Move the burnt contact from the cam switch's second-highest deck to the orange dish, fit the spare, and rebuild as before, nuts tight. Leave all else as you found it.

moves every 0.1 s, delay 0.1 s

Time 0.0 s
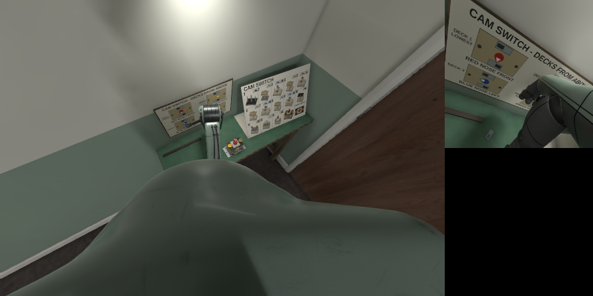C563 R480670373500600500479500598115t519487648i527625649m505626650r484626645e496658271

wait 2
R500501500e500496497
Re500492495
Re501489493
Re501487492
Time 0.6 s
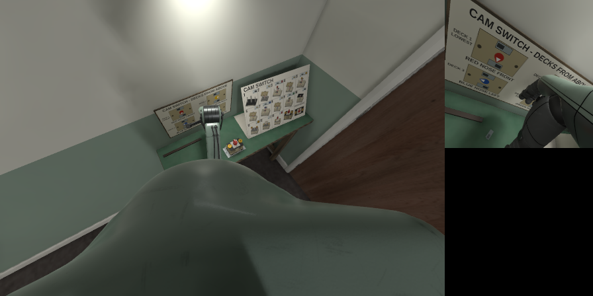C563 R480673373500600500479500598115t519487648i527625649m505626650r484626645e496658270

Re501484491
Re501483491
Re501483491
Re501484492
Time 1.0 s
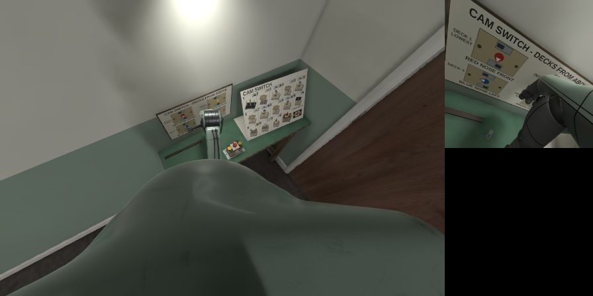C563 R480680373500600500479500598115t519487648i527625649m505626650r484626645e497659267

Re501486494
R500499500e500489495
Re500492496
hold
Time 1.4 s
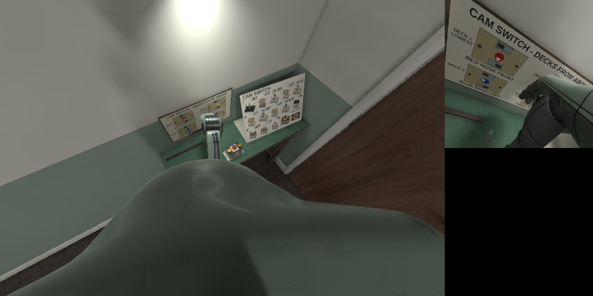C563 R480687373500600500479500598115t519487648i527625649m505626650r484626645e497660264

hold
hold
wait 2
Ri501500500r500497500
Ri502500500m501500500r500471500
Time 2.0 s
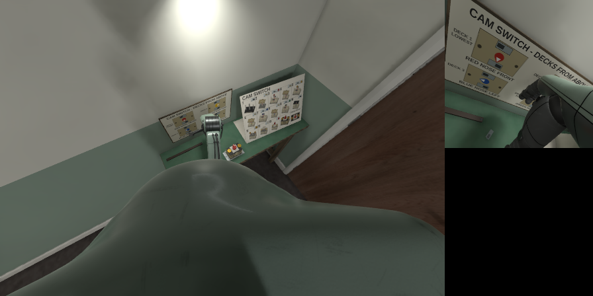C563 R480688373500600500479500598115t519487648i527625649m505626650r484626645e497660264

Ri503500500m502500500r501436480
Rm503500500r502432450
Rr503457443
Rr502486461
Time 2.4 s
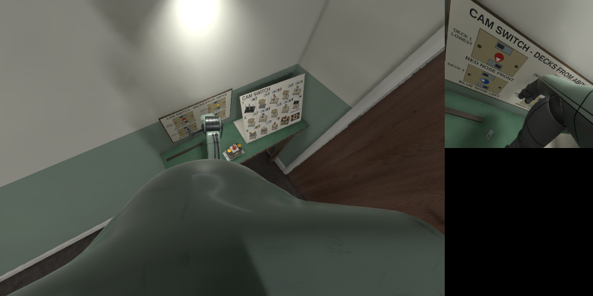C563 R480688373500600500479500598115t519487648i530625649m507626650r485561623e497660264

hold
Rr500499493
R502500499t500502501i500496501m500498500r500501495
R508502498500499500500t500505501i500492501m500494500
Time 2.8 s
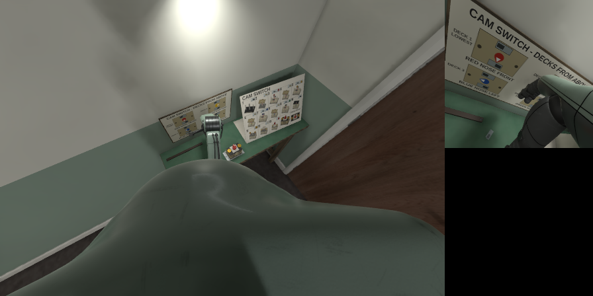C563 R480688373500600500479500598115t519487647i530625649m508626650r487547583e497660264

R516505496500497500500t500508501i500490500m500491500
R527509494500495500500t500511501i500490500m500490500
R536512491500493500500t500510501i500490500m500490500
R541514490500492500500i500490500m500490500
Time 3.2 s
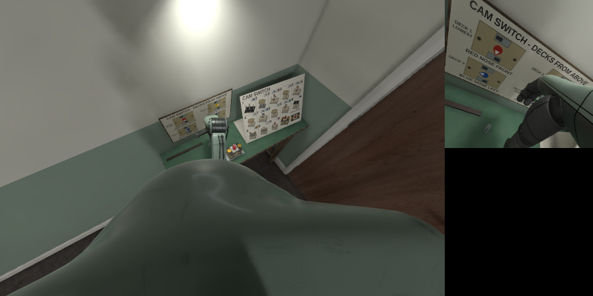C563 R487690371500600500474500597102t519494648i530613650m508617650r487548580e499660262

R544515489500492500500t500504498i500489500m500489500
R544515489500492500500t500503498i500489500m500489500
R543515490500492500500t500506499i500489500m500489500
R541514491500492499500t500508500i500490500m500489500
